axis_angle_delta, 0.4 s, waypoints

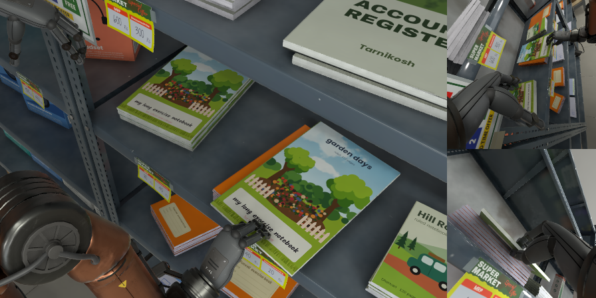R 555 151 44, 76 57 -31, 25 18 95, 3, tips 13 27 104, 16 42 105, 3 43 104, -11 42 103. L 248 351 259, 0 0 -100, -100 0 0, 81, tips 13 10 103, 18 -89 104, 3 -89 105, -11 -90 102. Camera 459 -280 708, 7 68 -73, 100 -10 0

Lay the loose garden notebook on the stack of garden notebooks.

right position: -0.3 -0.3 1.1; rotation: 0.26 -0.96 -0.01 2.9; gripper: 0.0; thumb: 0.5 3.8 -2.2; index: 0.0 -2.1 -1.3; middle: 0.0 -0.9 -0.4; ring: 0.1 -0.6 -0.3
left position: 0.0 0.0 0.0
